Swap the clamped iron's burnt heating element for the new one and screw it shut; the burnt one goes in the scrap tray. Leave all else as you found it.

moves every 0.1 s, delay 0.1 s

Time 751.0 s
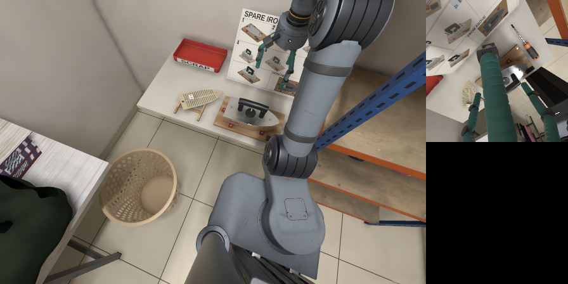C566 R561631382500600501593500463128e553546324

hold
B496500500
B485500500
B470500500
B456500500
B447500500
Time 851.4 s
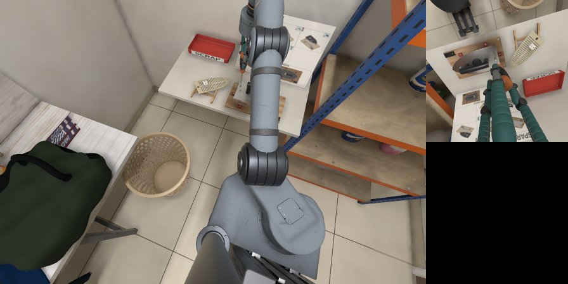C566 R536639405500600500401500489038e532577348

R504517502
R501509500
R499506499
R499505499500496500500
R501503501500475500500
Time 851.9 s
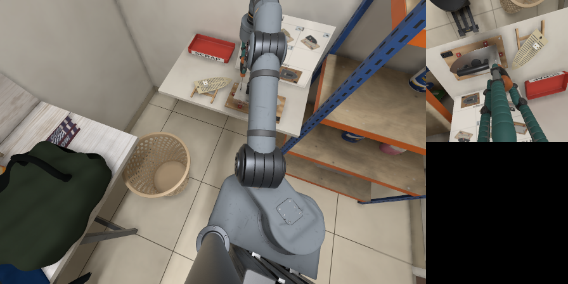C566 R537647406500600500401500489038e532581348

R501501501500453500500
R501501501500442500500
R500501501500440500500
R500501501500440500500
R500501501500441501500
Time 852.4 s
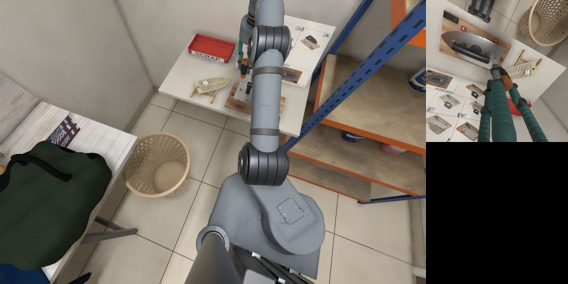C566 R537647407500600500439500420038e534576348

R500501501500441501500e504497502
R499501501499440500500
R498501501500440500500
R499501501500440501500
R499501500500440501500
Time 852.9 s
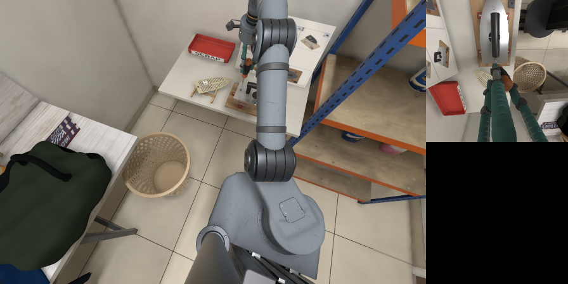C566 R537647407501600500555500416038e536572348

R499501500499440501500
R498501500499440501500
R499501499499441501500
R499501498500441501500
R499501498499440501500
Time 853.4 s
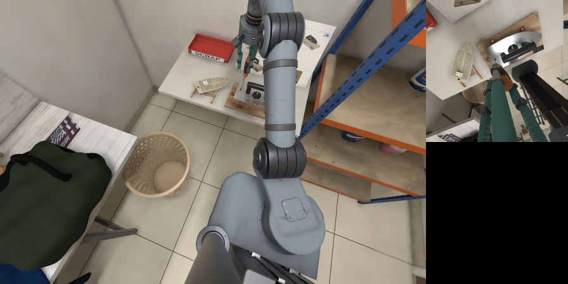C566 R537647407500600500600500502038e538570348

R499501499499440500500
R499501499499440500500
R500501498499440500500
R501501498499440500500
R501501498499441500500
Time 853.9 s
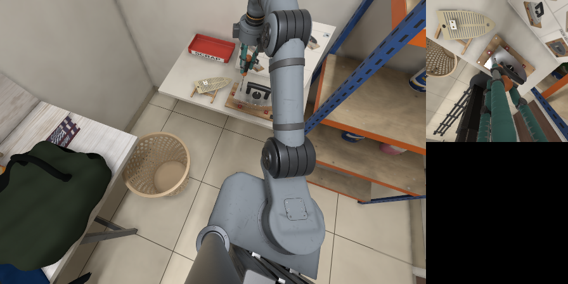C566 R536647407500600501541499591038e541569348

R501500499499445500500
R501494499499465500500
R501488499500491500500
R499489500500523500500
R498494500500547500500
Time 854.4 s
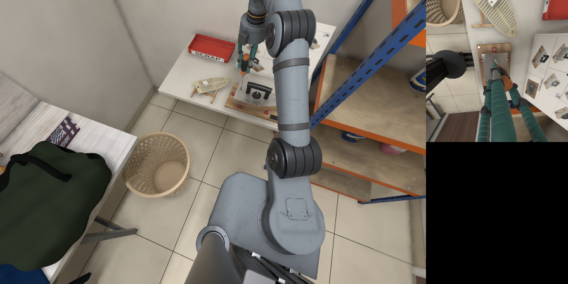C566 R537643406500600500474500596038e543568347

R499498501500558499500
R499498501500560499500e492499500
R500498501500560500500
R500498501500560500500
R500498501500560500500
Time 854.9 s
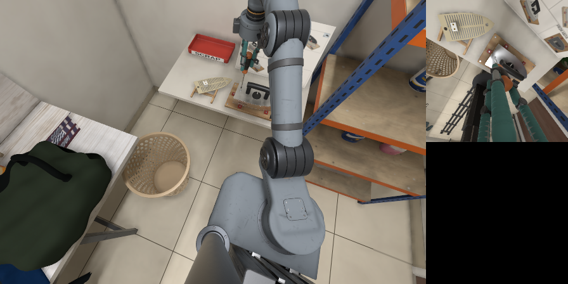C566 R536643406500600500565500576038e540569348

R500498501500560499500
R500498500500559499500
R500498500500559500500
R501498500501560500500e492504499
R501498500500560499500
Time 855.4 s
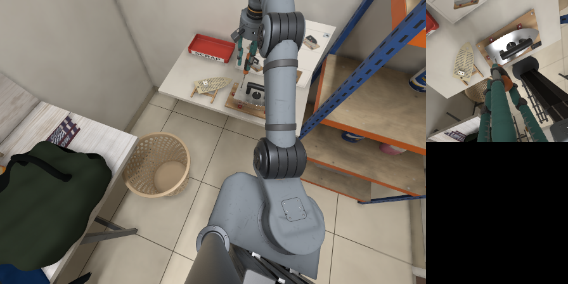C566 R536642407500600500597500475038e538570348

R499498499500560499500
R500498500500560499500
R501498499500560499500
R501498499500559499500
R500498499500559500500
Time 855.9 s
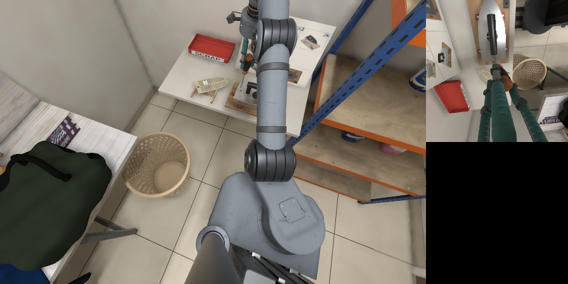C566 R536640406500600500508500400038e534574348

R499498498500560500500e495511500
R500498499500560499500
R499498498500560499500
R499498498500560500500
R499499498499556500500
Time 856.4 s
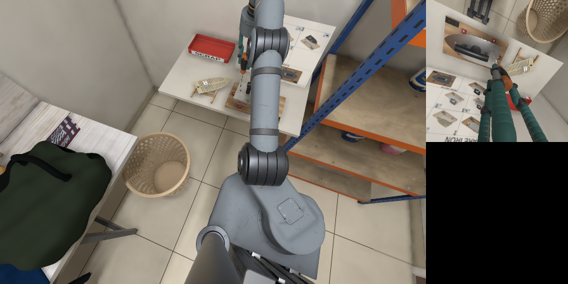C566 R536639406500600500420500440038e533578348

R500499499499535500500
hold
hold
R500499500500500500500
hold
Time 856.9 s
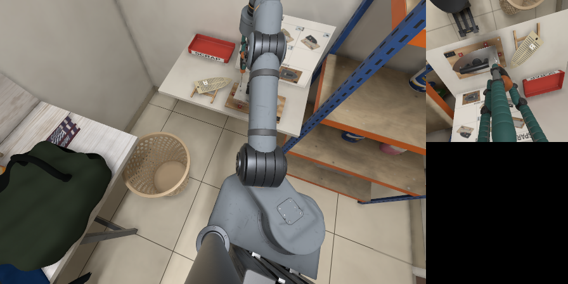C566 R536639405500600500401500489038e532581349

hold
R500500500
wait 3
R502510502
R505520503
R504518503e500514501
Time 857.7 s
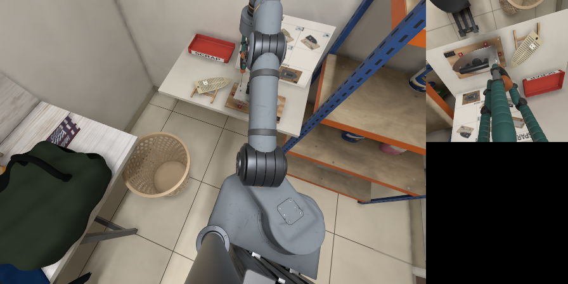C566 R537642406500600500401500489038e533584350

R500509501e498511500
R499505499e497507498
R499506499500496500500e498503497
R500504500500475500500e499497497
R501502501500453500500
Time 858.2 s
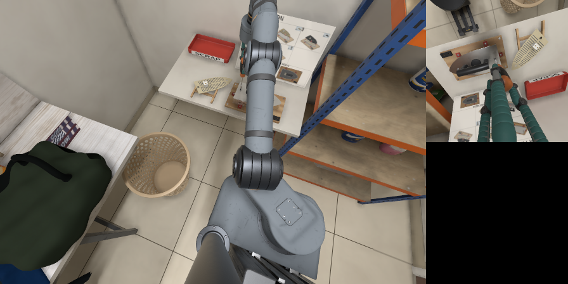C566 R537647406500600500401500487038e532587349

R501502501500442500500
R501502502500440500500
R500502502500440500500
R500502502500440500500
R500502502500440500500
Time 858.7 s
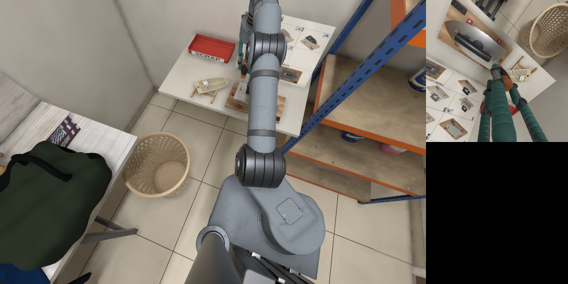C566 R537647407500600500458500409038e533581349

R499502502500440500500
R499502502500440500500e503493501
R499502501500440501500
R499502501500440501500
R498502500500440501500
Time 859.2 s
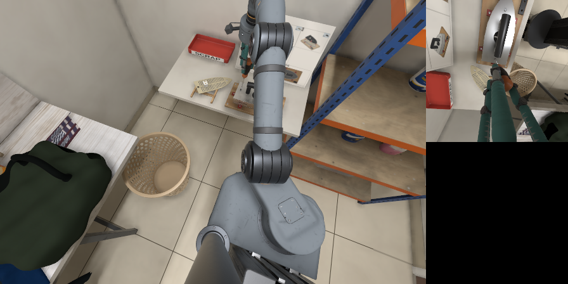C566 R537647407500600500564500423038e534575349

R498502500499440500500
R498502500499440500500
R499502499499440501500
R500501498499440501500e504496499
R500501498499440501500
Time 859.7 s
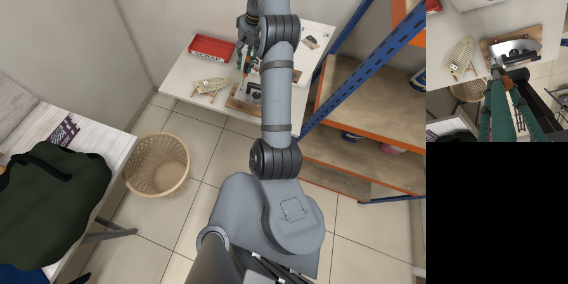C566 R536647407501600500597499524038e537571348

R499501498499440500500
R500501498499440500500
R501501498499440501500
R501501498499440501500
R501500498499445500500
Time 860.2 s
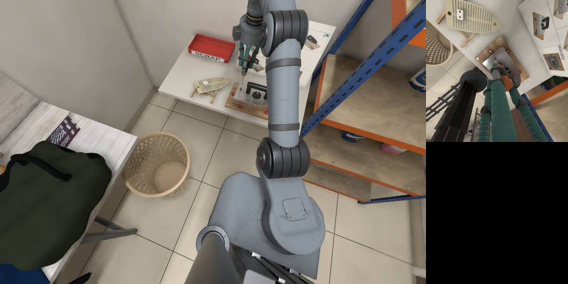C566 R536647407500600501520499598038e540569348

R500495499500465500500
R500489499500491500500
R499489500500523500500
R499494501500548499500
R498498501500558500500
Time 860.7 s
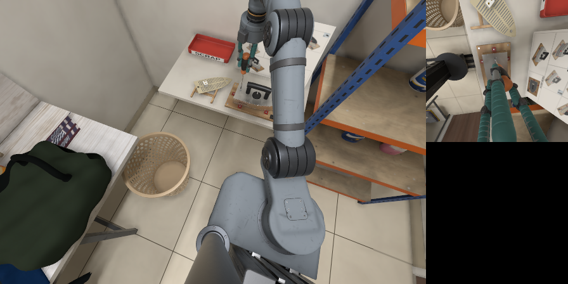C566 R536643406500600500482500598038e541568347

R499499501500560500500e491503501
R500498501500560500500
R499498501500559499500
R500498501500559499500
R501498501500560500500
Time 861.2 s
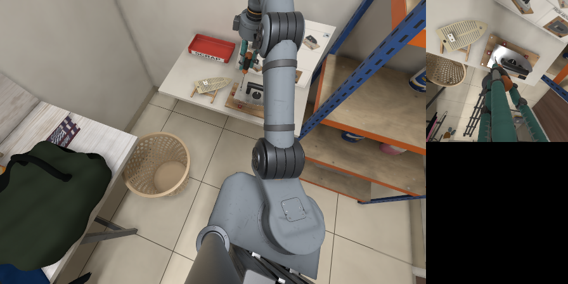C566 R536642407500600500580500560038e537570348

R501498500500560500500
R500497501500560500500
R500498500500560499500e494509501
R501498500500560499500
R501498500500560499500
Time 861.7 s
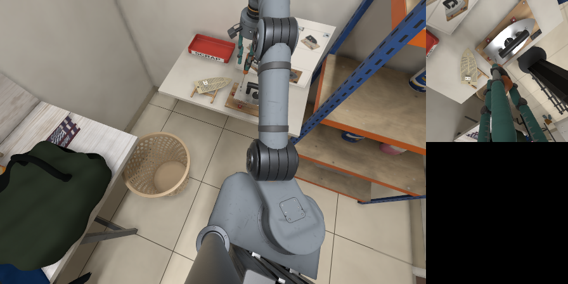C566 R536641407500600500583500444038e535574348

R501498499500560500500
R501498499500559500500e496511500
R500498499500559499500
R499498498500560499500
R500499498500560499500
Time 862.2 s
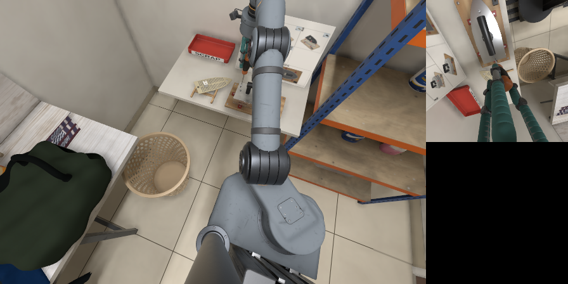C566 R536640406500600500486500401038e533580349

R501498498500560500500
R500498498500560500500e499513505
R499498499499560500500
R498499498499555500500e499507501
R499499499500534500500
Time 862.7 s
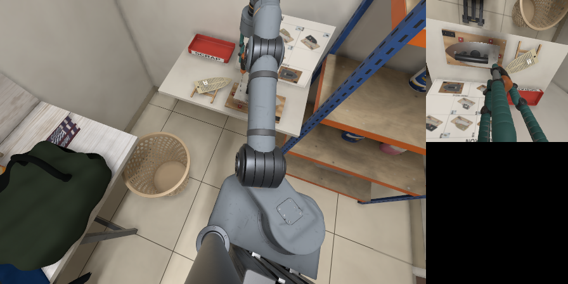C566 R536639406500600500405500469038e532585350

R500499499500512500500
hold
hold
R500500500500500500500
hold
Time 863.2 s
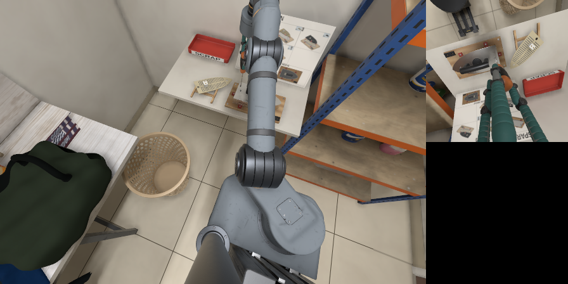C566 R536639405500600500401500489038e532585350

hold
R502507502e501501501
R505517504e502504501
R504518504e501506500
R501511501
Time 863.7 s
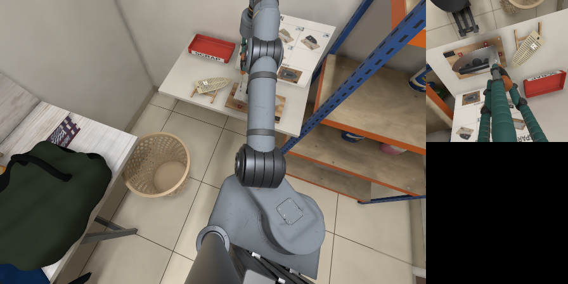C566 R537644406500600500401500489038e533587350

R499506499
R499505499
R500504501500483500500
R501503501499460500500
R501502501500447500500
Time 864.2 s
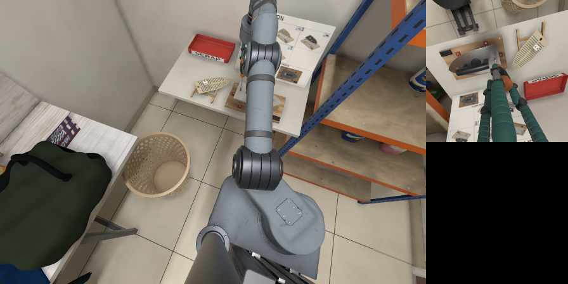C566 R537647407500600500402500480038e532587350

R501502501500444500500
R500502501500443500500
R500502501500443500500e501492499
R500502501500443500500
R500502501500443500500
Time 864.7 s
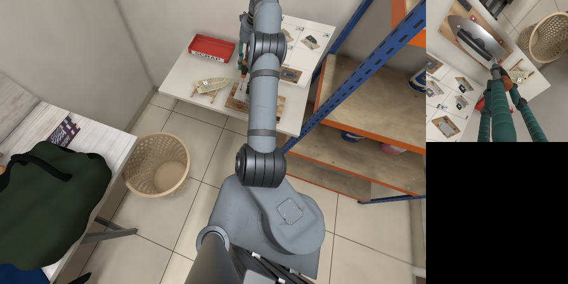C566 R537647407500600500467500406038e533581349

R500502501500443500500
R500502501499444500500
R500502500499444500500
R500502500500443500500
R499502500500443500500e501495500
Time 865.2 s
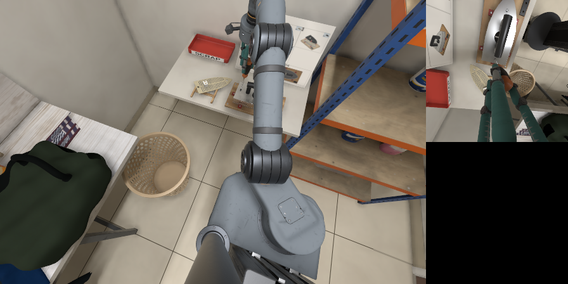C566 R537646407500600500566500425038e534575348

R499502500500444500500
R499502500499444500500
R500502499499443500500
R500502499499443501500
R500502499499443501500
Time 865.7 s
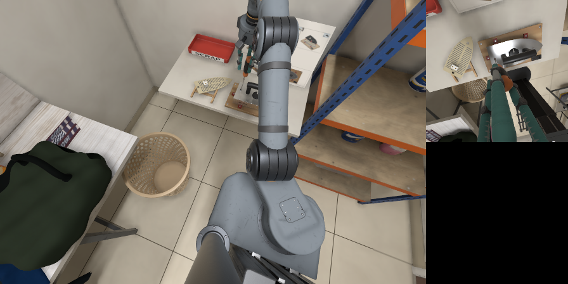C566 R537647407500600501595500532038e537571348

R500502498499443500500
R500502498499444500500
R500502498499444500500
R501503498499443500500
R501503498499443500500
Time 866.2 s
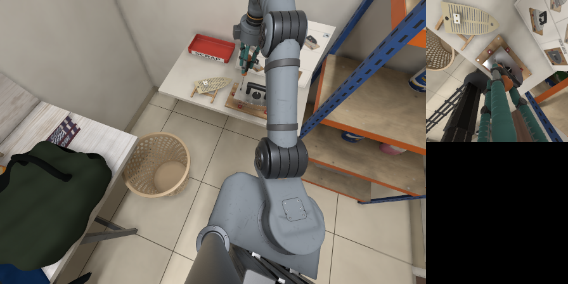C566 R537647407500600501529499596038e539569348

R501503498499444500500
R501503499499461500500e500501500
R501503499499483500500
hold
hold
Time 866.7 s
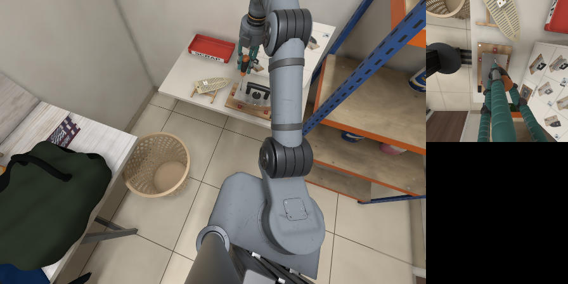C566 R537647407499600501452499588038e541568348

hold
hold
hold
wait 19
R501496499499500499500
R501488500499499499500
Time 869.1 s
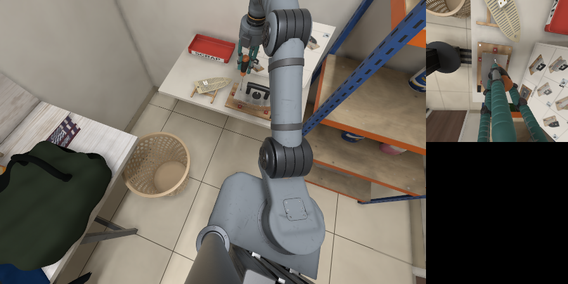C566 R537647407500600501452499588038e541568348

R501476500
R502469499501502500500
R509466494505511500500
R517466489510520500500
R526474485513526502500e508452452
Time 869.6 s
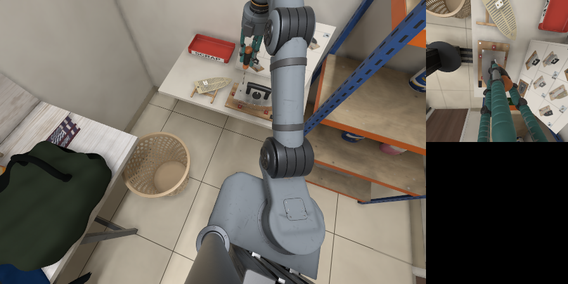C566 R539634405501600503457498590038e542564344

R533487484515530505500e509460450
R538500485515533509500e512469453
R541507486514533512500
R542511486513533514500
R540513486512533517500
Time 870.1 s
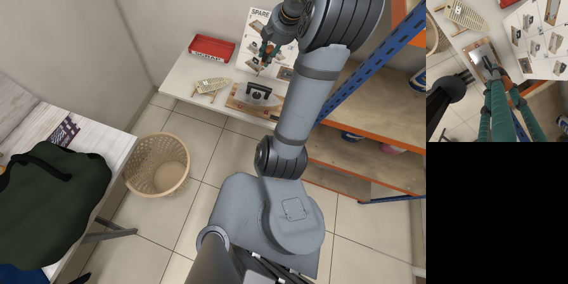C566 R556629398498595531514470594038e548544319

R537513487512533519500
R535513489511532521500
R534513490509531523500
R533513490509531524500e523503498
R530514491509531525500
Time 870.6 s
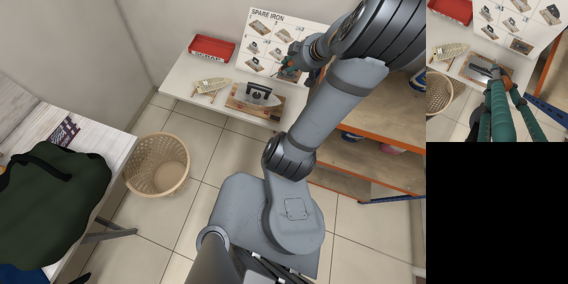C566 R576636391491583554575470559038e560540309

R527514492508530525500
R526514493508529526500
R526515494508529527500
R524517494508529527500
R520519494508528527500e530523506
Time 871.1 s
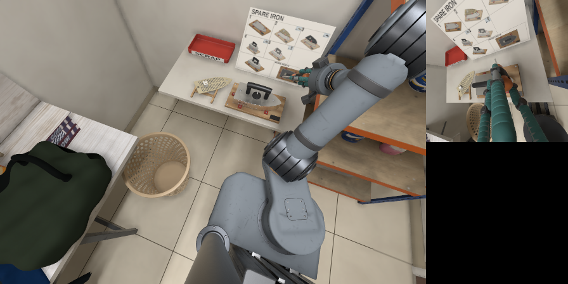C566 R593645386490566575599514501038e578547311

R517522494509527528500e530530505
R516524495509526529500e528536503
R514527495509525529500e528541503
R510531495510525529500
R508535496512524529500
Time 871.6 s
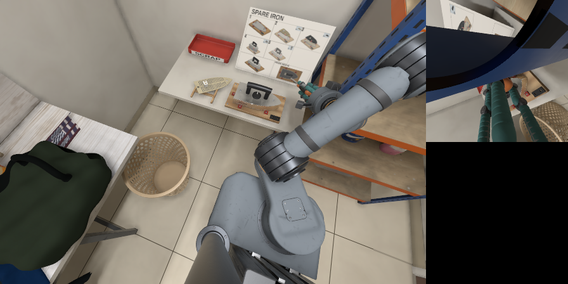C566 R601656383498549587573560467038e591562313

R505537497513523530500
R502540497514522530500
R499544498514521530500
R500543499512517525500
R504539500508511516500
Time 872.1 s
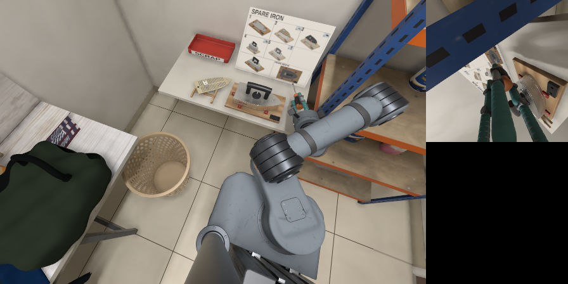C566 R603677381515529594512594469038e603598317

R507532501504505508500
R508525501
R506518500
R502511500
R500508500499501500500
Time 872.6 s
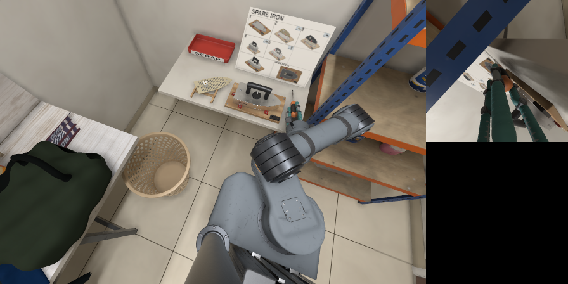C566 R607694382520523595495597477038e604620318

R500507500
R500505500
hold
hold
hold
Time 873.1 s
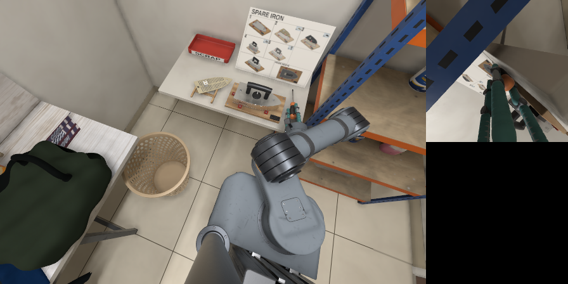C566 R607696382521523595495597478038e604622318

hold
hold
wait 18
R500501501499500500509
R501500501499500500510
R500500501499500500504
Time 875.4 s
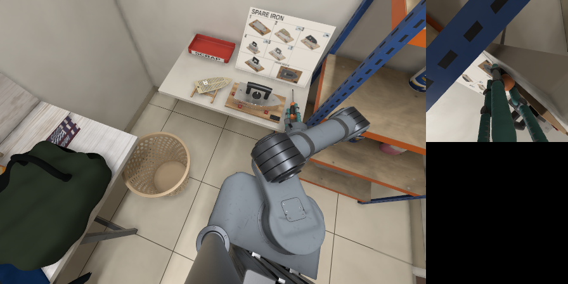C566 R607696382521524595495597477038e604622318

R500498500500500500508
hold
R501496499500500500510
R499486497
R497475496499499499500
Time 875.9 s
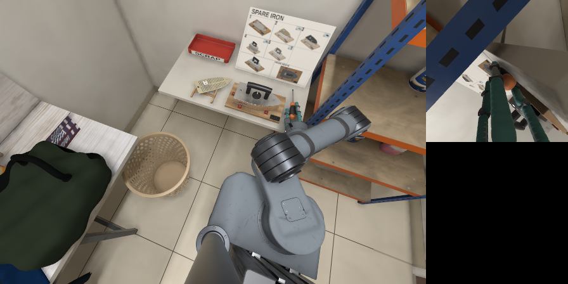C566 R607695382521524595495597477053e604620318

R492467496496494495500
R487464497493487491500
R485467499489479485500
R483472500486473479500
R482476500486469476500
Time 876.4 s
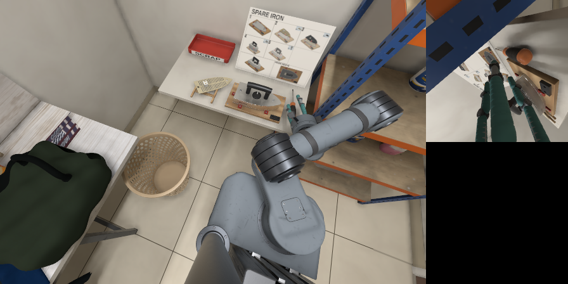C566 R601677380505535593518592465056e606590315

R481479500487469475514
R482481500489469474500
R481481501490470474500
R480482503490471473500
R476483505489472471500
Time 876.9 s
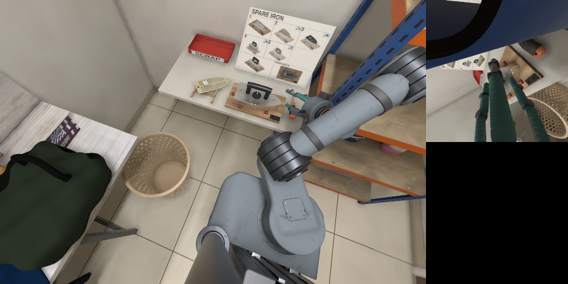C566 R592667380480558579571565471069e596567316

R472485507488474470500
R471488508488478471500
R477492508490485479500
R484497507491492487500
R489500505492495490500
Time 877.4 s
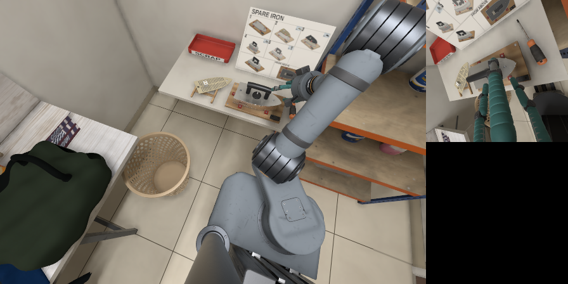C566 R579659384486582556599517500070e568549319

R489500505493496491500
R487499505493496491500
R487499505493496491500
R487499506493496493500
R487500507493498495500
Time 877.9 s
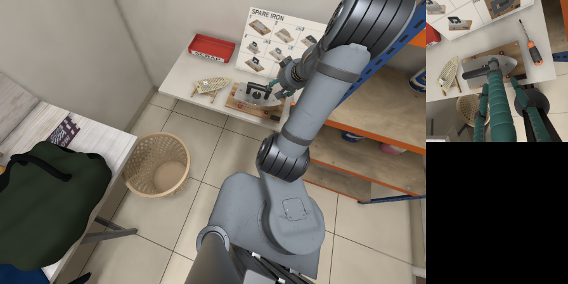C566 R571659387498591541600498508070e557546322

R487502507492499495500
R486503506492499495500
R488502505492499495500
R490502505492499496500
R486503508493500496500
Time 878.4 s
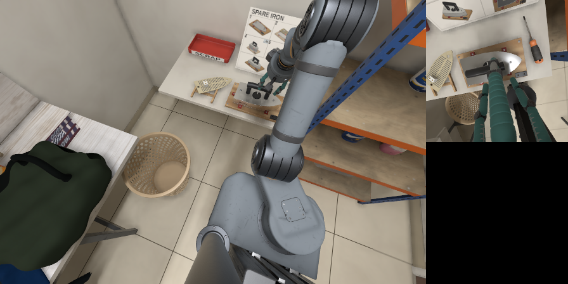C566 R564660391504596529599492512070e550549327

R479503511493500497500
R481502509495499498500
R492501504
hold
hold
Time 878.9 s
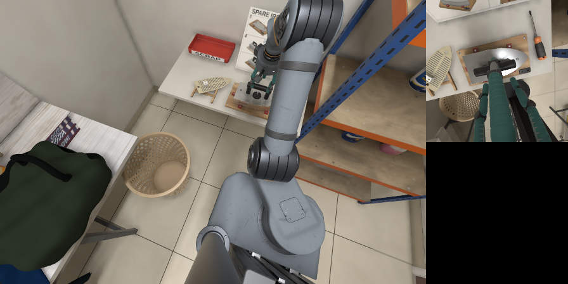C566 R557661394508598519598489513070e544554333

R500500500
R499501500
R499500499 B501500500
R499500497 B503500500
R499500497 B504500500
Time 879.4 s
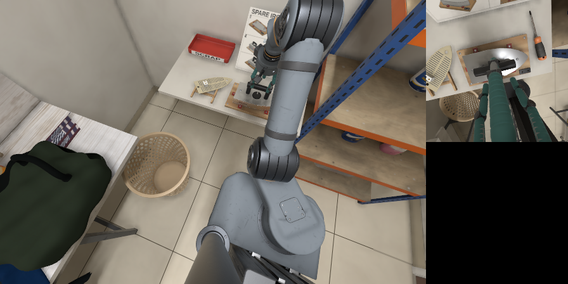C566 R557661394508598520598489514070e543554333

R499501496 B505500500
R498500495 B505500500
R497499494 B506500500
R497500492 B508500500
R497501492 B509500500
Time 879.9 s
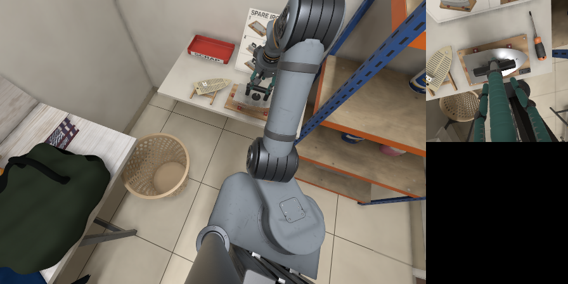C566 R555661391508598520598489514070e542552331

R497501492 B510500500
R496500490 B510500500
R495499488 B511500500
R495499488 B512500500
R496500488 B514500500
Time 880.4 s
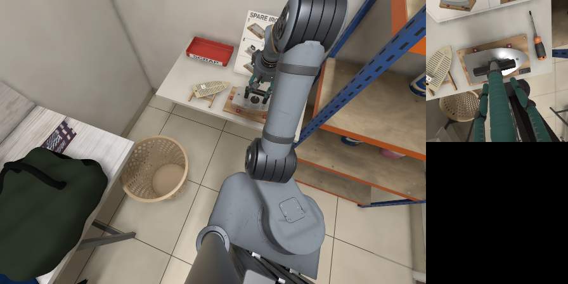C566 R553661387508598520598489514071e541550328

R496501488 B514500499
R495501487 B514500499
R494500486 B515500500
R494499485 B516500500
R494500485 B516500500
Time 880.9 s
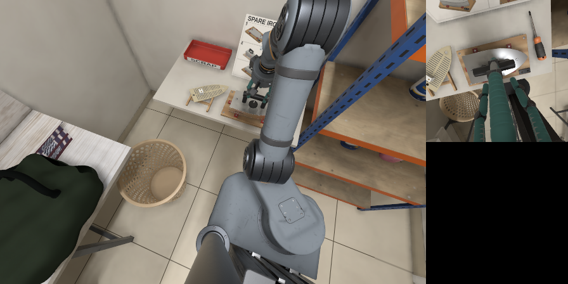C566 R551661380508598520599489513070e539548323

R495501485 B516500500
R494500484 B517500500
R494500484 B517500500
R494500485 B517500500
R494500484 B517500500
